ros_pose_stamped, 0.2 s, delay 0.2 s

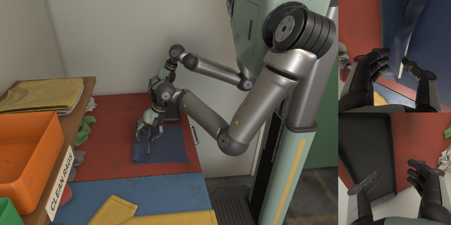R 431 -295 904, 42 -1 -91, 91 0 42, 59, tips 0 -39 145, 23 37 147, 0 37 147, -23 37 146. L 499 -23 842, 40 0 -91, -91 0 -40, 29, tips 0 26 144, 23 -20 146, 0 -20 146, -23 -19 146. Base. Camera 444 830 1511, -5 -84 -54, -100 7 -3
right_pose: {position: {x: 0.4314, y: -0.2949, z: 0.9041}, orientation: {x: 0.691, y: 0.690, z: 0.150, w: 0.155}}
right_gripper: {position: 0.0585}
right_thumb: {thumb_x: 0.0000, thumb_y: -0.0389, thumb_z: 0.1447}
right_index: {index_x: 0.0230, index_y: 0.0373, index_z: 0.1468}
right_middle: {middle_x: 0.0000, middle_y: 0.0374, middle_z: 0.1468}
right_ring: {ring_x: -0.0230, ring_y: 0.0371, ring_z: 0.1463}
left_pose: {position: {x: 0.4994, y: -0.0226, z: 0.8421}, orientation: {x: -0.691, y: 0.692, z: -0.146, w: 0.147}}
left_gripper: {position: 0.0285}
left_thumb: {thumb_x: 0.0000, thumb_y: 0.0260, thumb_z: 0.1443}
left_index: {index_x: 0.0230, index_y: -0.0195, index_z: 0.1462}
left_middle: {middle_x: 0.0000, middle_y: -0.0202, middle_z: 0.1461}
left_ring: {ring_x: -0.0230, ring_y: -0.0195, ring_z: 0.1459}
base: {forward: 0.0000, left: 0.0000, turn_left: 0.000}

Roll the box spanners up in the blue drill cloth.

right_pose: {position: {x: 0.4098, y: -0.2619, z: 0.8991}, orientation: {x: 0.679, y: 0.713, z: 0.118, w: 0.128}}
right_gripper: {position: 0.0514}
right_thumb: {thumb_x: 0.0000, thumb_y: -0.0341, thumb_z: 0.1447}
right_index: {index_x: 0.0230, index_y: 0.0327, index_z: 0.1469}
right_middle: {middle_x: 0.0000, middle_y: 0.0327, middle_z: 0.1468}
right_ring: {ring_x: -0.0230, ring_y: 0.0320, ring_z: 0.1467}
left_pose: {position: {x: 0.4787, y: -0.0055, z: 0.8636}, orientation: {x: -0.696, y: 0.697, z: -0.123, w: 0.121}}
left_gripper: {position: 0.0404}
left_thumb: {thumb_x: 0.0000, thumb_y: 0.0311, thumb_z: 0.1444}
left_index: {index_x: 0.0230, index_y: -0.0289, index_z: 0.1464}
left_middle: {middle_x: 0.0000, middle_y: -0.0294, middle_z: 0.1463}
left_ring: {ring_x: -0.0230, ring_y: -0.0289, ring_z: 0.1461}
base: {forward: 0.0001, left: 0.0000, turn_left: 0.000}
